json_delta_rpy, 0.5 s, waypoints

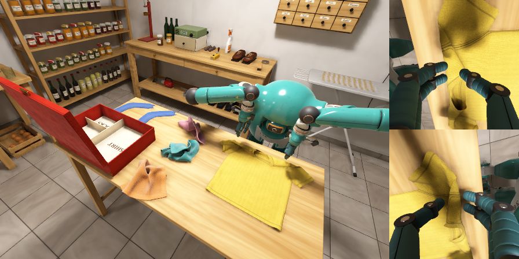R 321 -150 94, -1 0 -100, -98 18 1, 30, tips 0 -24 146, 12 23 146, -12 23 146. L 345 98 87, -3 0 -100, 99 -10 -3, 19, tips 0 18 145, 12 -18 146, -12 -19 146. Base. Camera 1115 -7 714, -68 -37 -63, -51 86 5

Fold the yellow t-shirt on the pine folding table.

{"right": {"position": {"x": -0.2, "y": 0.1, "z": -0.1}, "thumb": {"thumb_x": 0.0, "thumb_y": 0.7, "thumb_z": 0.5}, "index": {"index_x": 0.0, "index_y": -0.1, "index_z": 0.1}, "middle": {"middle_x": 0.0, "middle_y": -0.1, "middle_z": 0.1}}, "left": {"position": {"x": 27.1, "y": -60.0, "z": -36.3}, "rotation": {"roll": -0.2, "pitch": 1.1, "yaw": 5.7}, "thumb": {"thumb_x": 0.0, "thumb_y": 1.0, "thumb_z": 0.5}, "index": {"index_x": 0.0, "index_y": 0.6, "index_z": 0.8}, "middle": {"middle_x": 0.0, "middle_y": 1.4, "middle_z": 0.8}}, "base": {"forward": -0.1, "left": -0.1, "turn_left": 0.0}}
